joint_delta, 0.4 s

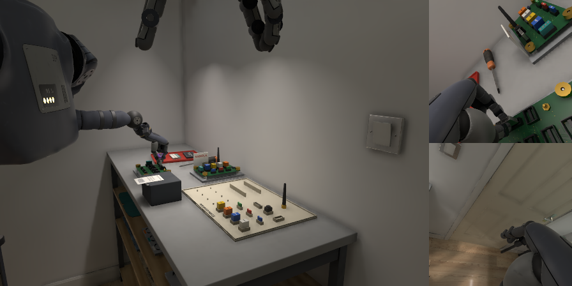R joints 118 73 -77 131 91 -95 58, 400 -270 454, 0 0 -100, 100 0 0, 96, tips 15 -12 123, 21 106 124, 4 106 125, -13 107 122, -28 104 102. L joints -48 39 53 93 57 -45 -10, 227 704 62, -3 15 -99, -88 -47 -4, 0, tips 15 -37 124, 17 -54 125, 6 -45 62, -11 -43 56, -22 -42 51. Torso joints 819. Base. Camera 390 -574 414, 6 97 -21, 100 -6 0

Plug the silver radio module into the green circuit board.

L499500502500502500498501t503484495i503515493m500501501r500500500l501501501 B500500500
